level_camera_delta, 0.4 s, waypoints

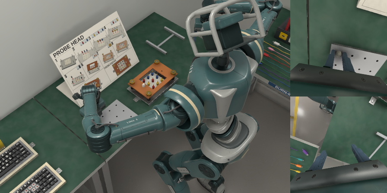R 295 1227 1356, 0 100 0, -100 0 8, 80. L -241 1327 914, 0 100 0, 68 0 74, 24. Base. Camera 1357, -1 78 62, 100 1 0

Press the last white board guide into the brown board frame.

L500499500500500500476 B500500500
